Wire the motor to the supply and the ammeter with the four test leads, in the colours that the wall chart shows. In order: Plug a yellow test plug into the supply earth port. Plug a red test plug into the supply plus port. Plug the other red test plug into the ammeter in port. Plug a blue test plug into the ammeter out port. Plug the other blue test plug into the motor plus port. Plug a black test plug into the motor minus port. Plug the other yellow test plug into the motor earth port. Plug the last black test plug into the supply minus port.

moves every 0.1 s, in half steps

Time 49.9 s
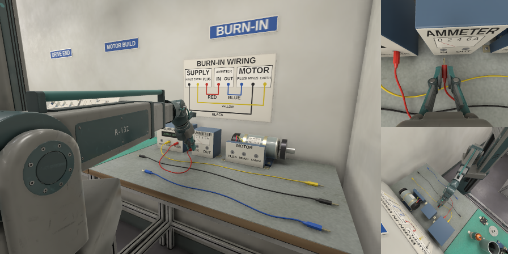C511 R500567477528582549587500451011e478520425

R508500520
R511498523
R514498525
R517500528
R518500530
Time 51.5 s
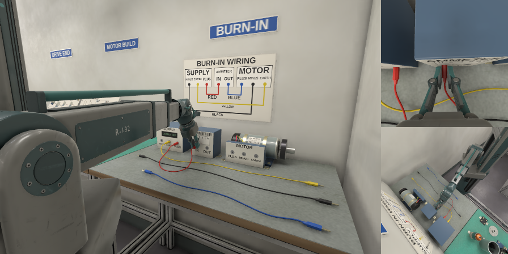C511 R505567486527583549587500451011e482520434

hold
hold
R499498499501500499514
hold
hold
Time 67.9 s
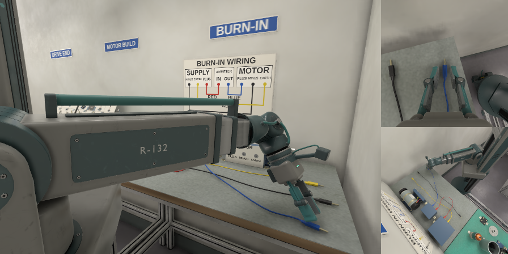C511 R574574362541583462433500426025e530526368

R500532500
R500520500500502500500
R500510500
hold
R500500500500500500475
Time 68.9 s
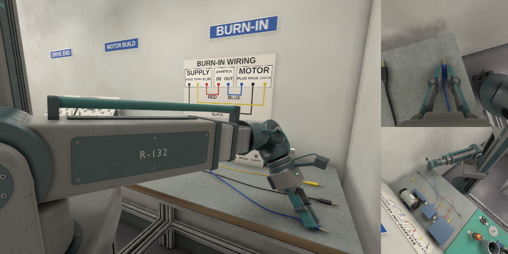C511 R574578362541583461431500427011e531529369

R500498500
R500484500
R500470500
R500454500
R500450500
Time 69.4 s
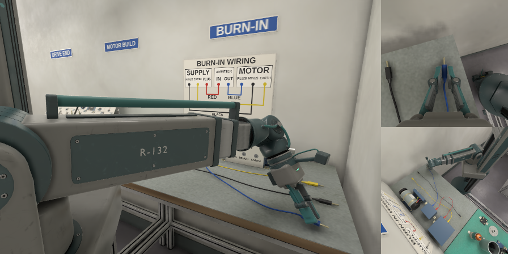C511 R574575362541583462431500427011e531526369

R500462500
R500478500
hold
hold
hold
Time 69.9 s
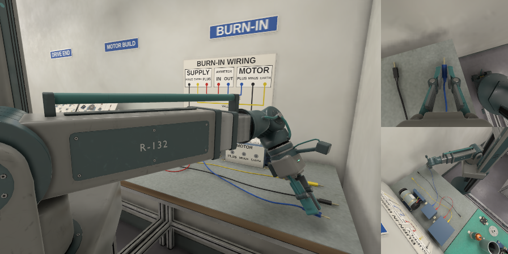C511 R574570362541583461431500427011e530522369

R493488518500496500500
R484476538500490500500
R474464559500476500500
R470460569500464500500
R469464574500454500500
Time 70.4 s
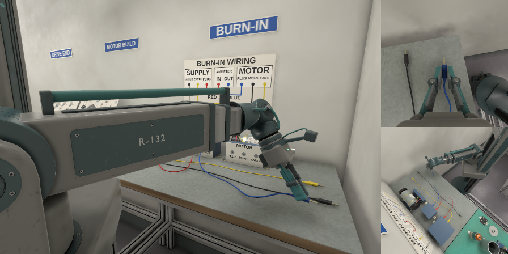C511 R570564371546583467442500419011e526518373

R470468575500452500500
R470474578500450500500
R469480579500450500500
R467486581503450500500
R469490579503450500500
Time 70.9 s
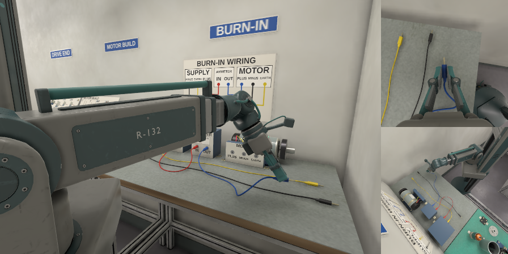C511 R563559387554583485473500404011e516514377

R467496581501448501500
R467498581500448500500
R466500582500448500500
R466500579500450500500
R465500581500450500500
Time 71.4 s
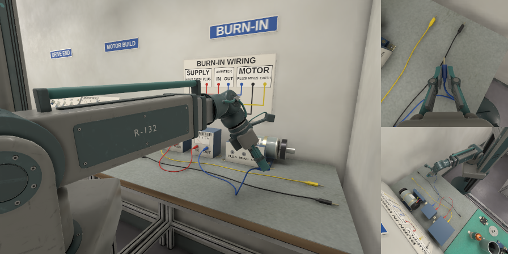C511 R556559403556583505509499400011e509513381

R466500579500450500500
R466500582501450501500
R467500581501450501500
R466500582503450500500
R465500581501450499500
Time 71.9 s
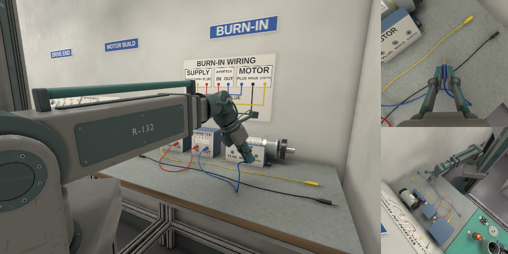C511 R549559419551583524543500410011e505513385

R465500581500450500500
R465500581501448501500
R465500581501448501500
R465500581501448501500
R467504581500450500500
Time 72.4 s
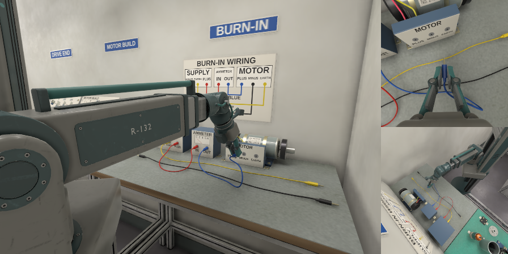C511 R542559436539583540572500430011e505513392

R472508582500452500500
R479522586500458500500
R487532586501466501500
R500540574501478501500
R508540557
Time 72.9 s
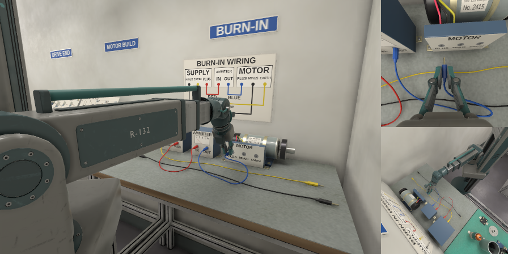C511 R538564452528583549587500451011e508517403

R510530533
hold
hold
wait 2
R501500504
R503500511
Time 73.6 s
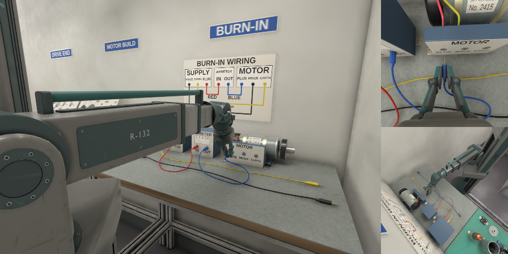C511 R540567455527583549587500451011e510520406

R507500518
R513500524
R516500527
R517500528
R516500530
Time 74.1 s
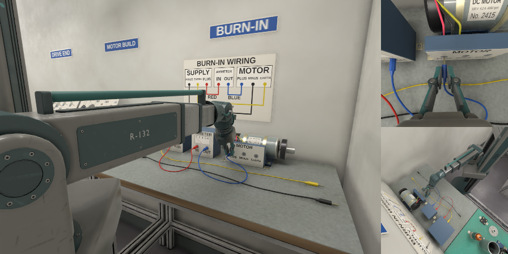C511 R542567460527583549587500451011e513520411

R516500530
R517500531
R518500530
hold
R511500520
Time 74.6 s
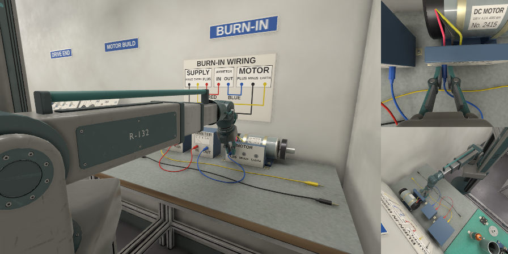C511 R544567463526584548587500451011e515520415

hold
hold
R504500507
R499500499
R497500497
hold
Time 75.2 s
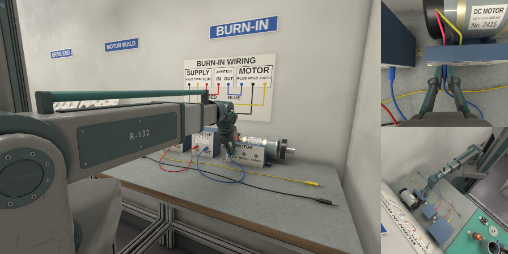C511 R544567463527583549587500451011e515520415

hold
R497498497500500500514
hold
hold
hold
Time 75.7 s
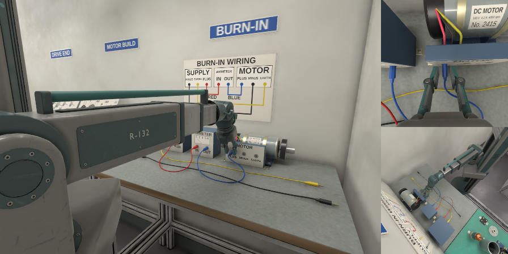C511 R543567463527583549587500451025e514520414

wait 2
R496490493
R489472480
R486452460500506500500
R487438439501516499500
R499440425501530499500
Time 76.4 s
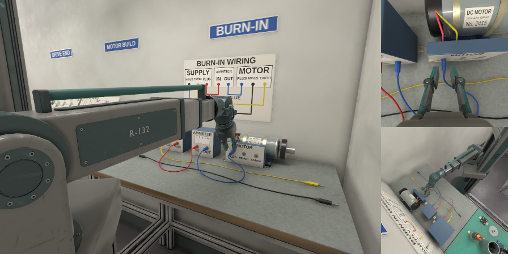C511 R542561458529583548586500449025e512515410

R517454418500540500500
R535474419500548500500
R551492424500550500500
R559502427500552500500
R564508428500552500500
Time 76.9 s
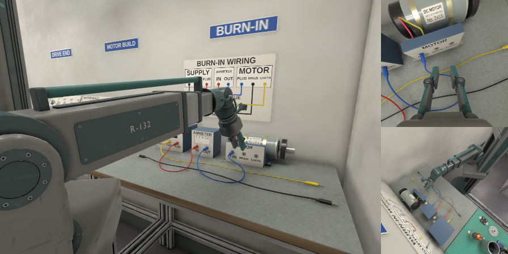C511 R549556442542583537566501425025e510510400

R564510428499552499500
R564510428500552497500
R562510429499552499500
R562510429499552499500
R564510428499554499500
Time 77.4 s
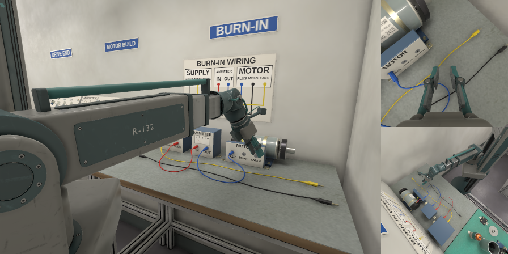C511 R562557428553583520535500406025e516512397

R562512427499554499500
R561510428500552500500
R562510429500552500500
R562510429500552500500
R562510429499552499500
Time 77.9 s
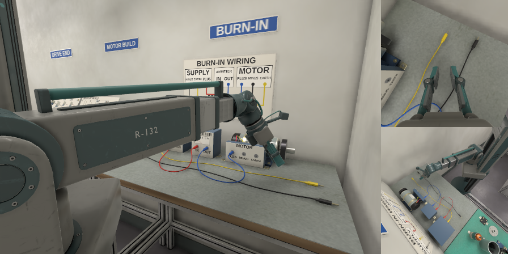C511 R575560413556583499498500400025e526514395

R561510428499552499500
R561510428499552499500
R561512428499552499500
R562512427499552499500
R559512429499544499500
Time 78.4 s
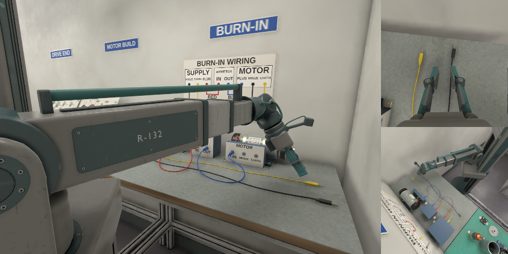C511 R587562399553582479463500407025e539516394

R557510435500534500500
R544506448500520500500
R528504469
hold
R503500497
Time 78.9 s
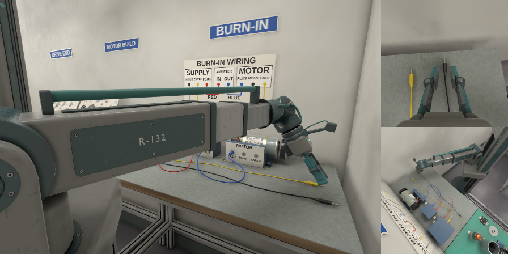C511 R596563389549582471449500414025e549517390

hold
hold
R504514499
R507530496
R510548493
R510556493
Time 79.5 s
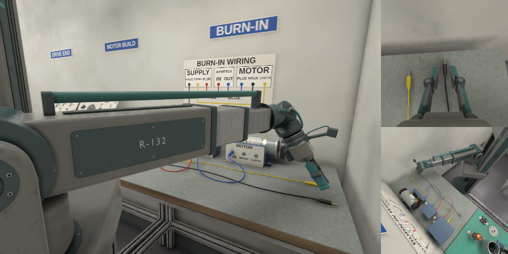C511 R597568389549582471449500414025e549520390

R508558494
R507552496
R503544497
R501532499
R500520500
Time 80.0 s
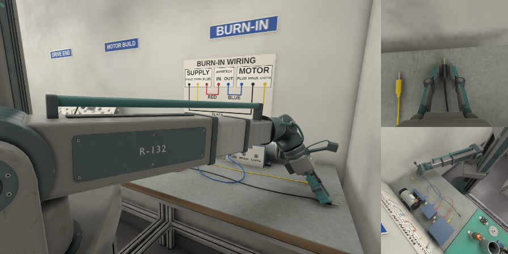C511 R598578388549582471449500414025e550529389

hold
hold
R500500500500500500475
hold
hold
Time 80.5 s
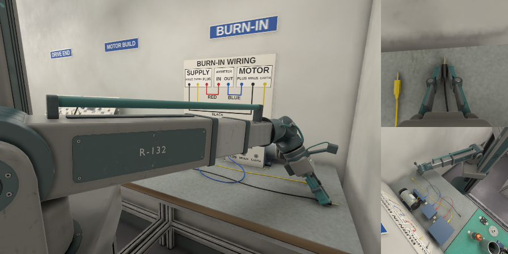C511 R598578388549582471449500414012e550530389

hold
hold
hold
R500498500
R500484500
R500470500
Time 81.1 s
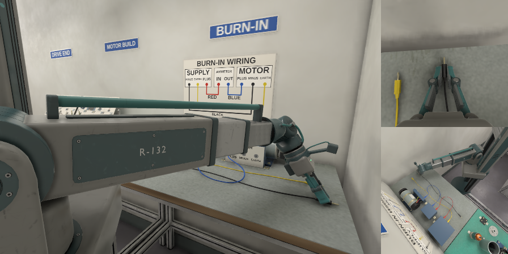C511 R598578388549582471449500414011e550529389

R500454500
R500450500
R500460500
hold
hold
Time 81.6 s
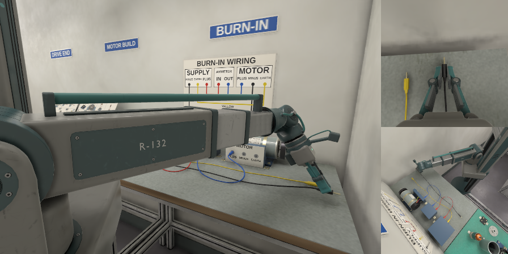C511 R598570388549582471449500414011e550523389

hold
hold
R489486514500494500500
R475472528500486500500
R460462542500472500500
R453460549500460500500
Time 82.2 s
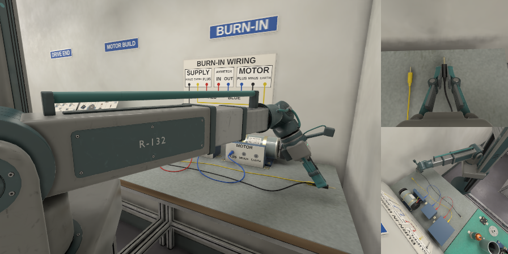C511 R595566391551582474454500411011e547520390

R452464554500452500500
R452468554500450500500
R452474557500448500500
R449482557500448500500
R448488558501448499500
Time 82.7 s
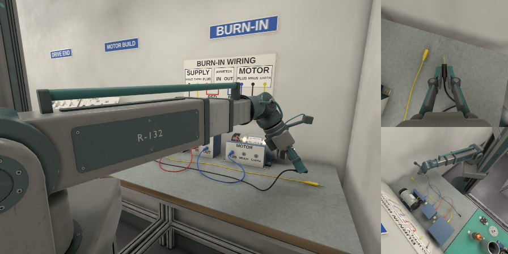C511 R585560402557582492487499401011e534514390

R446492559501450499500
R446496559501450501500
R446498559501450501500
R446500559500448500500
R446500559500448500500
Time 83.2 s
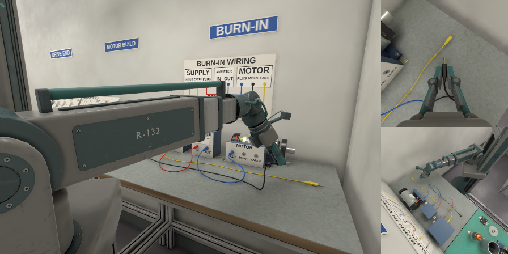C511 R574559414556582513523500403011e525514389

R446500559500448500500
R445500561501448501500
R445500558501448501500
R445500558501448501500
R445500558500450500500
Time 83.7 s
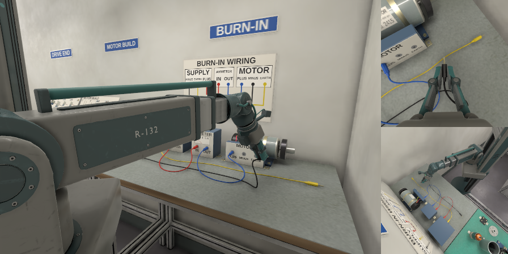C511 R562559426547582532556500417011e519514389

R445500561500450500500
R448504561500450500500
R450508564501450501500
R459520569501454501500
R469532574501460501500
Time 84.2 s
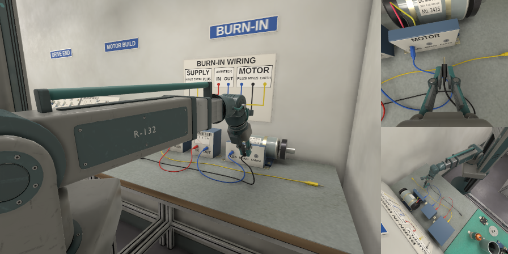C511 R552560439534582546581500441011e517515393

R484542566500474500500
R499542552
R506530531
R504516516
hold
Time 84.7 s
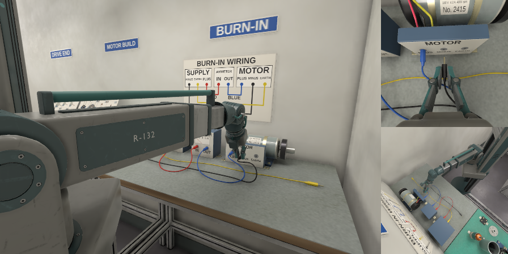C511 R550567449528582550587500451011e519520401

hold
R500500500
hold
R503500503
R504500507
R508500514
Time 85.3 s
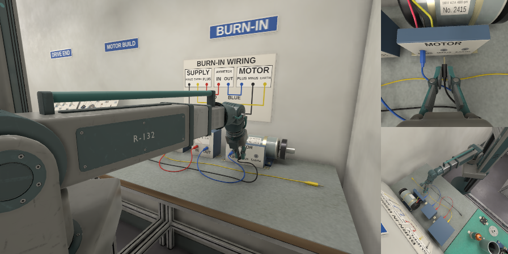C511 R551567449528582550587500451011e519520401

R511500520
R516500524
R516500527
R517500528
R517500531
